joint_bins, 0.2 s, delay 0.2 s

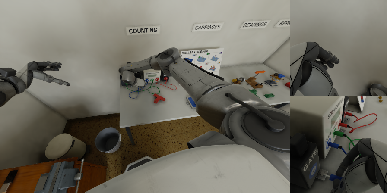R joints 78 28 -103 53 -113 75 -14, 751 -217 36, 45 2 -89, -23 -96 -14, 0, tips 18 39 122, 20 61 123, 7 49 67, -11 47 60. L joints 29 55 -2 120 -125 61 -111, 617 199 388, 36 -69 -63, -93 -27 -24, 104, tips 9 10 133, 25 -112 135, 7 -113 135, -11 -113 131. Torso joints 784. Base. Camera 127 -27 676, 58 -23 -78, -37 -93 0

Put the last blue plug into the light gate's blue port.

127 127 129 123 128 127 124 0 128 128 128 128 128 128 128 128 128 128 128 128 128 128 128 128 128 128 128 255 128 128 128 128 128 128 128 128 128 128 128 128 128 128 128 128
